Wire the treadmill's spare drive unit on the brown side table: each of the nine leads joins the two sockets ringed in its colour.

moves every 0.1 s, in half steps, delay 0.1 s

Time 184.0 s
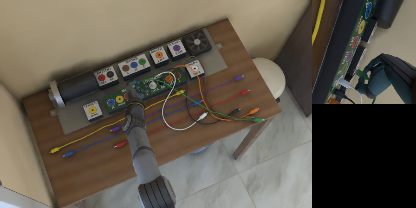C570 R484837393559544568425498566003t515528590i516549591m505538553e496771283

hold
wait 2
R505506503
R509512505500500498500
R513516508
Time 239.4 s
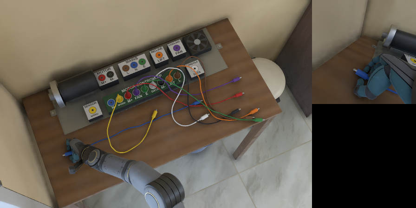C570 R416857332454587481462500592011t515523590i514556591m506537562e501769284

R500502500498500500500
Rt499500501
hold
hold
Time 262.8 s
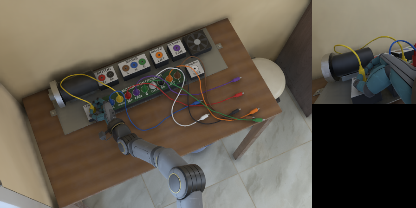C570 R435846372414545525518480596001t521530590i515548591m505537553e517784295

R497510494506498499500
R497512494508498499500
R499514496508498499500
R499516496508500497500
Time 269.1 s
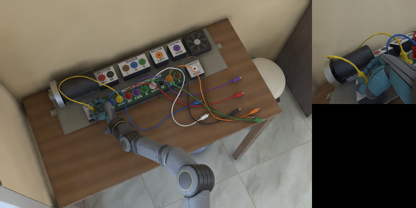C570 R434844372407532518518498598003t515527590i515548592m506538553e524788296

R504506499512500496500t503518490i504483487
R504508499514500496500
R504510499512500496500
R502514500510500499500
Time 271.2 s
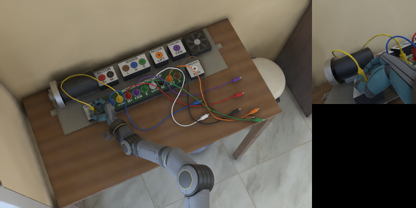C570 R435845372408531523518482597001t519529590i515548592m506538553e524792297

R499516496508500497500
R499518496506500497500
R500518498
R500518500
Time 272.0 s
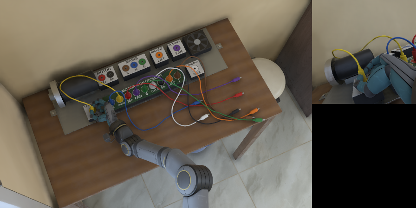C570 R435846372408532525518477596001t520530590i515548592m506538553e523793297

R500510498500500500500
hold
hold
hold
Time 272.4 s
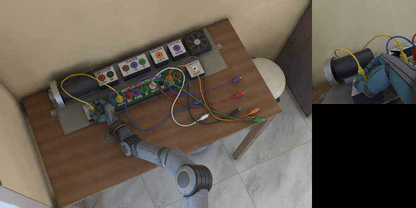C570 R435846372408531525518476595001t521530590i515548592m506538553e523793297

R497512496
hold
R497514494
R497514496500498500500
hold
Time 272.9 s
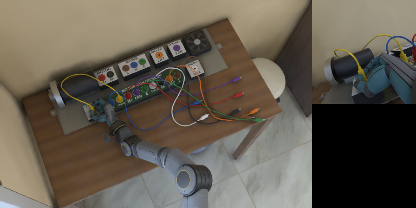C570 R435846372408531525518476595001t520530590i515548592m506538553e523793297

R498514500
R498512500500500498500
hold
R500512498
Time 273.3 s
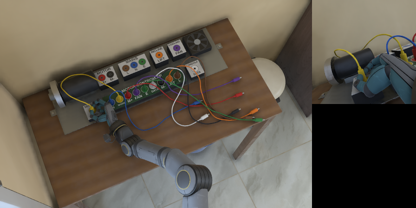C570 R435847372408531525518475595001t521530590i515548592m506538553e523794297

hold
hold
R497502496488500502500t498515491i504484489
R497492496480500503500t499505497i501494497
R497488496477500505500t500499500i500500501
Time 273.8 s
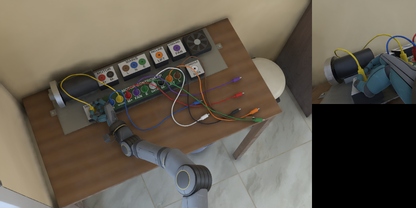C570 R435847372408532525518478596001t521530590i515548592m506538553e523792297

R499484496480500505500t500498500i500501500
R505472495t501498500i500501500
R515456494t501498500i500501499
R531436488499498494500t499495500i499505499m500500501
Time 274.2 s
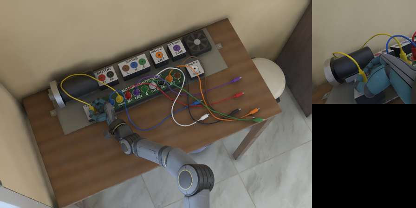C570 R435844371408532521518488598004t521528590i515551593m506538553e525788296

R542422480502498486500t496496501i499506499m500499504
R545422463504496473500t495497501i499504500m500498506
R543430445507496463500i500501500m500499506
R541442432508494454500t497499500m500500505
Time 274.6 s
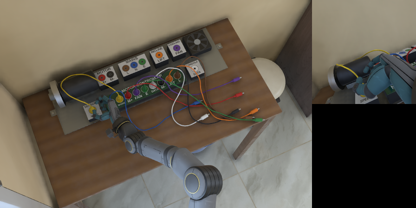C570 R442831366412543521515484598010t516523591i514556592m506536559e529771290

R538448424507494452500
R537454420507494450500m500500502
R535456420507494450500
R532458425509494450500
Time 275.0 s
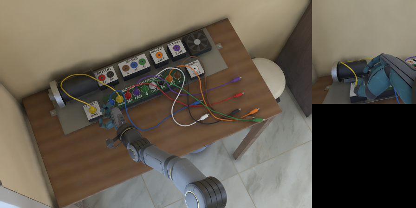C570 R448824355424562520508477597011t515523591i514556592m505536562e525752274

R530462429507494452500
R527464435508496456500
R524468442507496463500
R517478461505496475500
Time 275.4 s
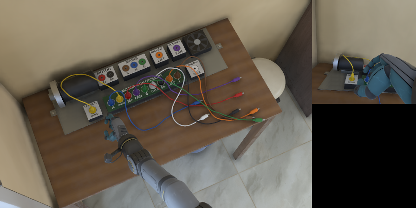C570 R454818342444580522497471596011t515523591i514556592m506536562e520742256

R509488480502498486500
hold
hold
hold
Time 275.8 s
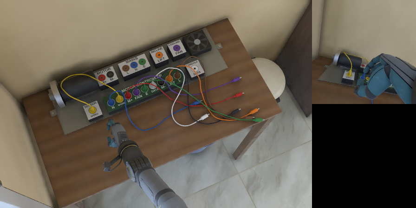C570 R456816339449583523495471595011t515523591i514556592m505536562e519740252

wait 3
R500500502
hold
hold
B501497500
B504487500
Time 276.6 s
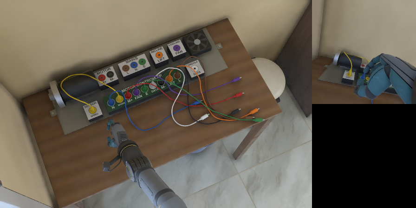C570 R456816340449583523495471595011t515523591i514556592m505536562e519740252

B508474500
B513460499
B516450499
B518443499
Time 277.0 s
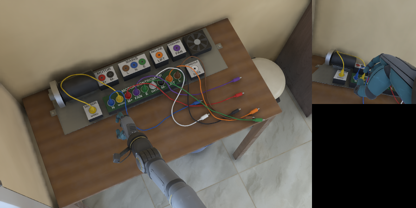C570 R467816350449583523495471595011t515523591i514556592m505536562e530740262

B518440499
B518440499
B517445499
B515453499
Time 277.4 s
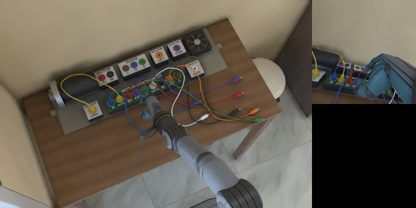C570 R487816367449583523495471595011t515523591i514556592m506536562e549740279

B512464499
B508476500
hold
hold
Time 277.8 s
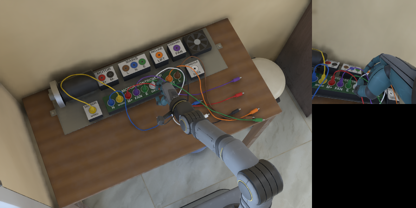C570 R496816375449583523495471596011t515523591i514556592m506536562e558740287

R498498498500500500500
hold
hold
hold
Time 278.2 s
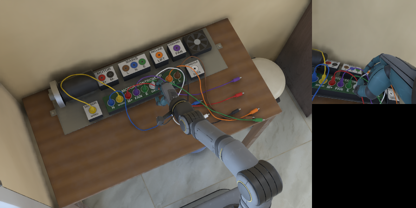C570 R495816375449583523495471596011t515523591i514556592m505536562e558740287

R500500500
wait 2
R519500505503500492500
R540502508508500483500
R562502511514500472500
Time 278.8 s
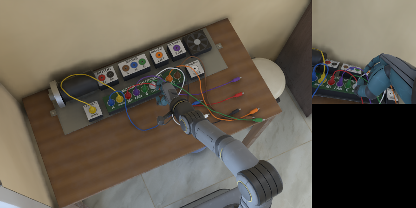C570 R499817375454585525493469595011t515523591i514556592m505536562e558740286

R575504514517500465500
R587506516518500459500
R595506517516502457500
R604508517514504454500
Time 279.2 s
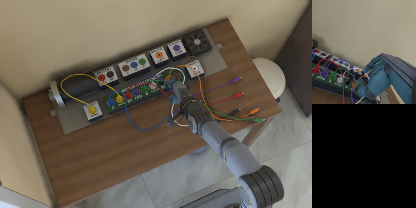C570 R514818378474590534486461591011t515523591i514556592m505536562e558739282

R606506519512504454500
R608508519509506452500
R608508519505506453500
R608508519503506451500
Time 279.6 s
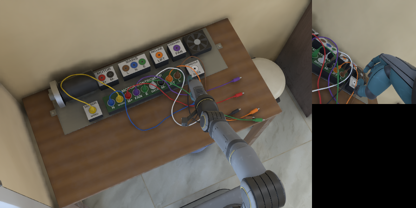C570 R530819381496592539479461590011t515523591i514556592m505536562e559739280

R608508521499506452500
R606510521495504452500
R606514519491504453500
R602526520489504453500
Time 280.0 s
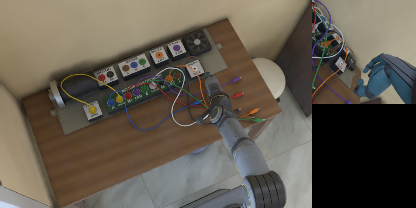C570 R548820384522590537472469591011t515523591i514556592m505536562e560739282

R596538519487504453500
R585556518485504454500
R575568514485502454500
R558578512483500454500
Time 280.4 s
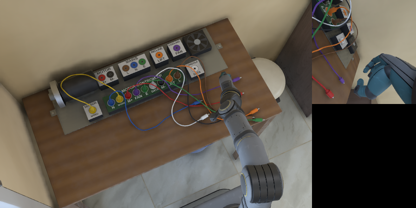C570 R564828387546584530468484593011t515523591i514556592m505536562e559741289

R544580508484500456500
R533576507487500466500e489532564
R527568504491500477500
R519544503
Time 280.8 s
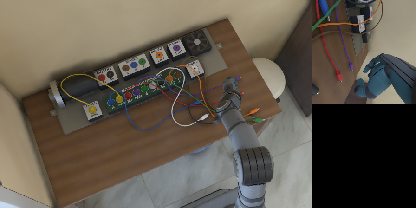C570 R572842388563574523466500594011t515523591i514556592m505536562e556746300

R508524503
hold
hold
hold
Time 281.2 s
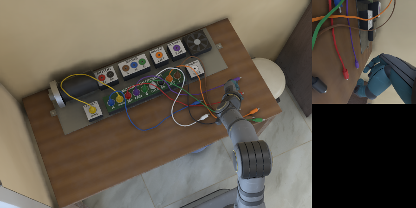C570 R572843388564573523466500594011t515523591i514556592m505536562e556748303

R504518501500498500500
R508538503500496500500
R511556505500494500500
R509558505500494500500
R504552501
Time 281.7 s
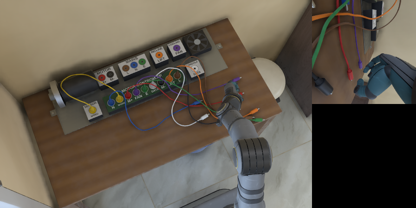C570 R573850389564573524464500593011t515523591i514556592m505536562e558751308

R502540500
R500526500
hold
hold
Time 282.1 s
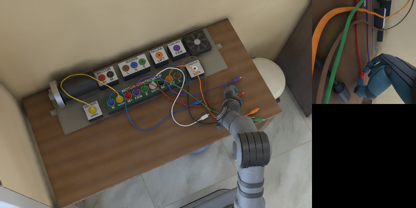C570 R574856389563573525463500593011t515523591i514556592m505536562e558754311

hold
R500498500t500503500i500497500
Rt500505500i500495500
R502496500i501495500
Ri501495500
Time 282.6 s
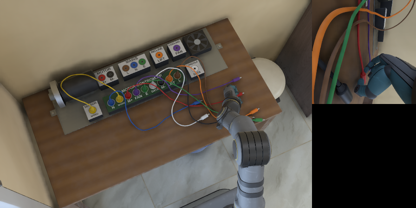C570 R574856389563573525463500593006t514526590i515553592m506536562e558754311

Ri501495500
Rt500497500i500499500
Rt501502498i501496497m500500499
Rt501508496i501492495m500500497
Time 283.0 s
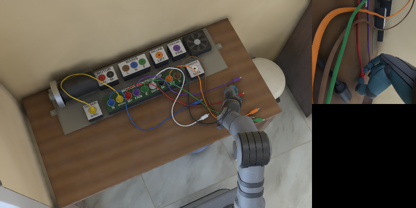C570 R574856389563573525463500593004t514526590i516549592m506536562e558754311

Rt502512494i502490494
R498498500t501510495m500500497
R498484500t501512494i502489494m500500497
R494466499500500502500i501488494
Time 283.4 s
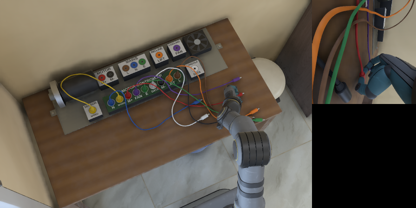C570 R574856389563573525463500593002t515527590i517549591m506536558e558753310

R484442498501498508500m500500497
R469426494503494518500
R452410491502492526500
R439400486503490532500t502512494m500500498
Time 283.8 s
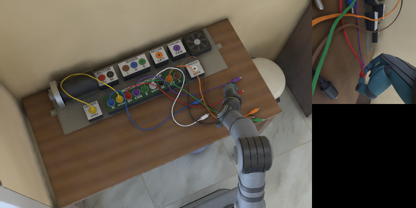C570 R570846389558576527461497592002t514527590i515549592m506536555e558747302

R427396484501488534500
R418400479501488536500
R407410475499488536500m500501499
R398424468499488536500
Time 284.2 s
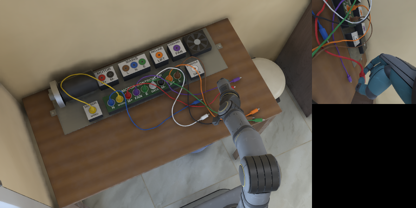C570 R556828385538587531456487589003t514527590i515548592m506537553e559740287

R389444461497488537500
R385460456495488537500
R382472454493488537500
R380480453491488536500
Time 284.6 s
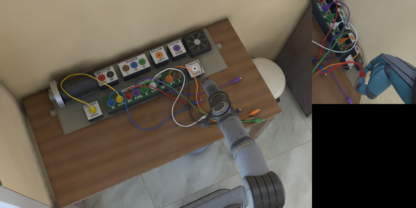C570 R536820378517593532454479586003t514527590i515548592m506537553e559738278

R380482451491490536500
R378484451489490536500
R380484451489492536500
R380484451487494536500
